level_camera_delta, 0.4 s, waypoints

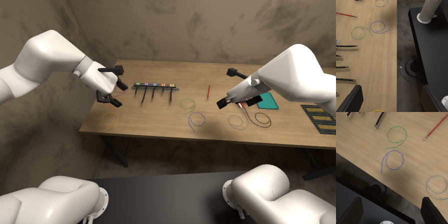R 257 432 397, -31 92 26, 88 16 45, 89. L -194 404 408, 59 80 -4, -5 -1 -100, 89. Camera 680, 0 78 62, 100 0 0

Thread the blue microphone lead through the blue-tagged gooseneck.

R510500505506498501500 L518504503500507503500
